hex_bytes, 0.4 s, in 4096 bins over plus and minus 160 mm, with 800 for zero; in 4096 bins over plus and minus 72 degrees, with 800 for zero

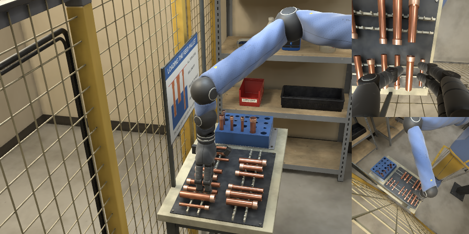R 50 885 1186, -2 100 -2, -30 -2 -95, 34, tips 0 -29 176, 15 27 178, -15 27 178. Base. Camera 976, -3 46 89, 100 7 0

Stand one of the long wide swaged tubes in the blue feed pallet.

7FC7FC8A680280C7FAC7E800800800800800800800800800800801802
